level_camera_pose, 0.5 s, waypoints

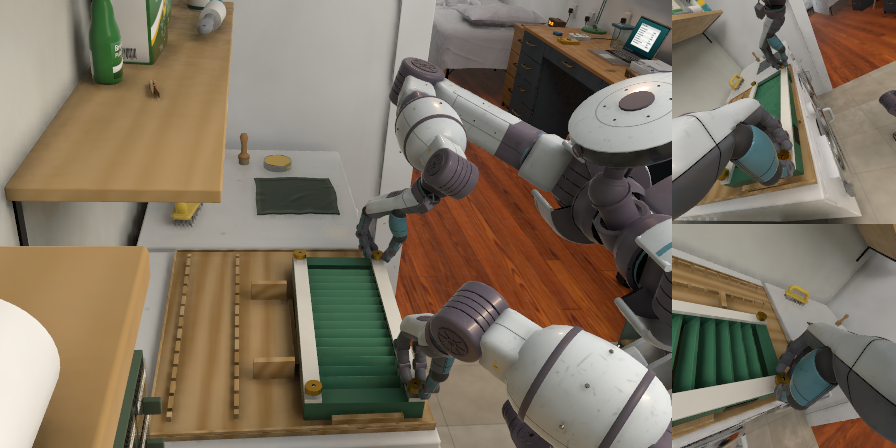R 148 746 1253, -4 100 2, -84 -4 54, 19, tips 21 39 153, 34 79 155, 8 78 154. L 191 745 842, -2 100 3, 36 4 -93, 19, tips 22 -39 153, 34 -76 154, 9 -79 155. Base. Camera 825, 3 48 88, 100 -7 0
R537686563496600502416496554019t500500500i500500500m500500500 L548686460498600503536504407019t500500500i500500500m500500500 B500500500

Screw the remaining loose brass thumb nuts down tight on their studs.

R537686563496600502416496554004t502508498i499496499m500497499 L548687460499600504506504400004t497496499m500504499
